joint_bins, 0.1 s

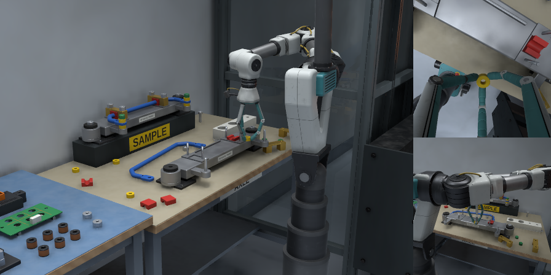R joints 110 64 -110 133 -88 81 -12, 331 -197 937, 1 0 -100, -17 -99 -1, 21, tips 0 -14 199, 16 9 199, -15 9 199. Torso joints 342. Base. Camera -557 1728 1648, 46 -83 -32, -87 -49 0

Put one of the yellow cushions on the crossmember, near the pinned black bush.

130 143 130 127 128 135 113 9 128 128 128 127 129 127 129 129 127 128 128 128 128
